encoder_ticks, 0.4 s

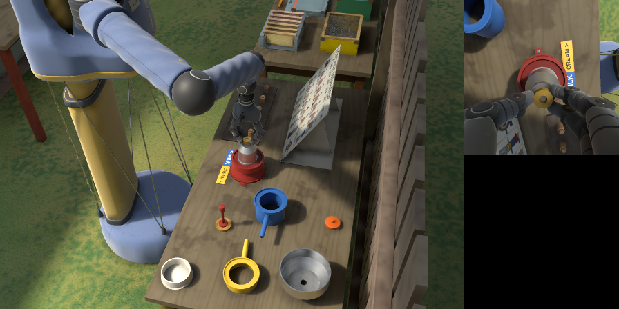R joints 89 49 -115 123 -68 -14 4, 576 -262 174, 0 0 -100, -92 39 0, 20, tips 0 -22 176, 15 21 178, -15 20 177. Torso joints 881. Base. Camera 698 -1681 1507, -9 70 -71, 100 9 -4
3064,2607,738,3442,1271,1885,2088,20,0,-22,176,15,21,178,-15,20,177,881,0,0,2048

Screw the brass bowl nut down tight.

3046,2613,764,3442,1254,1883,2601,5,0,-7,171,15,11,175,-15,10,174,880,0,0,2048
